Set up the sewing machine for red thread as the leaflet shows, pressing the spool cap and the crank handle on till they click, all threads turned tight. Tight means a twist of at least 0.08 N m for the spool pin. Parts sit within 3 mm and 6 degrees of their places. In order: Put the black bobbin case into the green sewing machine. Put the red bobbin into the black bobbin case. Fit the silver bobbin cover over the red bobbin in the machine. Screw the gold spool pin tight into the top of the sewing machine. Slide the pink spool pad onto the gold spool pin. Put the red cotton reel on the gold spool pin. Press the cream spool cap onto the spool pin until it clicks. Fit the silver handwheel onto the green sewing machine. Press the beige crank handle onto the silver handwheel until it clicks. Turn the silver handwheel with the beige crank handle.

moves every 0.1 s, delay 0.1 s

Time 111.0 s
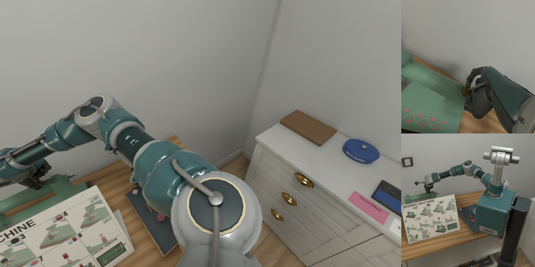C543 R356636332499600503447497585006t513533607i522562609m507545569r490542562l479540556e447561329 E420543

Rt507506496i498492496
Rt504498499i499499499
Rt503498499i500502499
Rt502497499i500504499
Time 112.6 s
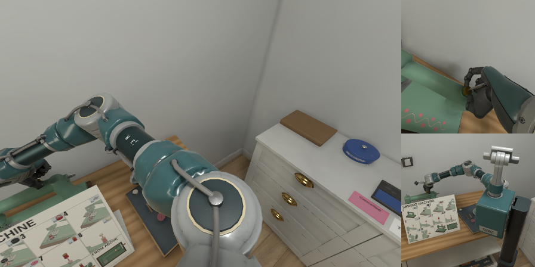C543 R356636332499600503447497585003t509534607i527559609m507545569r490542562l479540556e447561329 E420543

Rt508505497i494494496
Rt509506496
Rt509506496i495493496
hold
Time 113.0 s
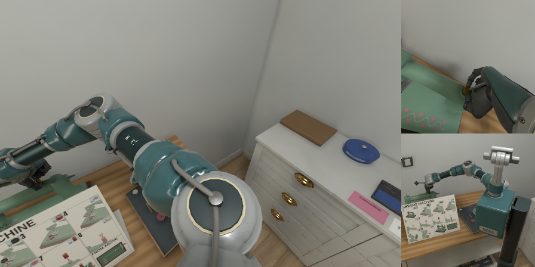C543 R356636332499600503447497585006t514532607i521562609m507545569r490542562l479540556e447561329 E420543

Rt506507496
Rt502498499i499500499
Rt502497499i499504499
hold
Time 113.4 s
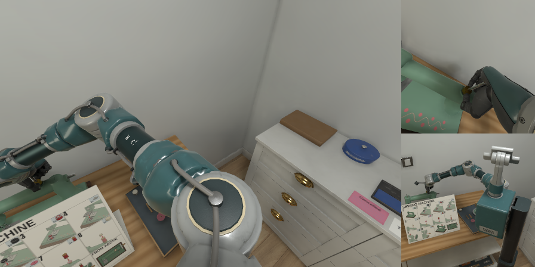C543 R356636332499600503447497585009t519530607i518563609m507545569r490542562l479540556e447561329 E420543

Rt497498500i503503500
Rt491500500i508500500
Rt487502500i512497500
Rt489503500i510496500
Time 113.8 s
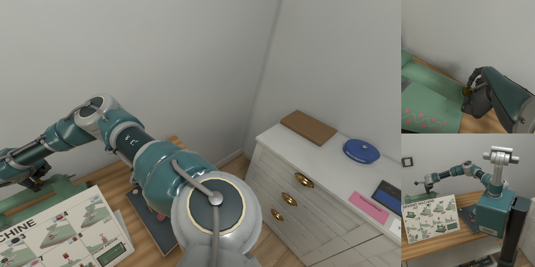C543 R356637332499600503447497585013t516528607i521566609m507545569r490542562l479540556e447561329 E420543

Rt495505500i504494500
Rt502507499i498492498
Rt506510498i495490497
Rt507507498i495492497
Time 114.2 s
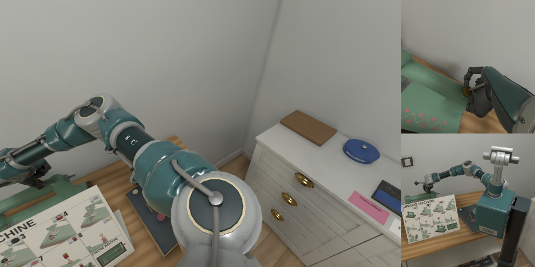C543 R356636332499600503447497585005t506533606i529560608m507545569r490542562l479540556e447561329 E420543

Ri495494497
Rt507505498
Rt507505497i495494496
Rt508505497i495494496
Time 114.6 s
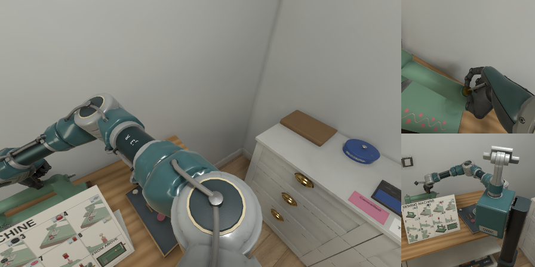C543 R356636332499600503447497585004t509533607i527559609m507545569r490542562l479540556e447561329 E420543

Rt508505496i494494496
Rt508506496i495493496
Rt507506496i496492496
Rt507507496
